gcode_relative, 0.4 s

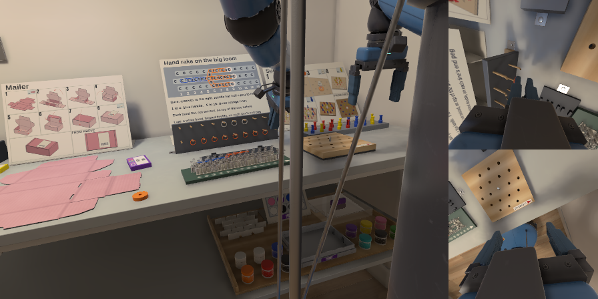R 435 -187 163, 14 0 -99, 0 -100 0, 94. L 648 33 71, 39 17 -91, -88 -23 -42, 12. Base. Camera -223 172 250, 96 4 -28, 2 -100 -8

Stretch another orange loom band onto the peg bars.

T2 G91 G1 X20.6 Y5.0 Z-8.8 A0.0 B0.0 C0.5 S12.0
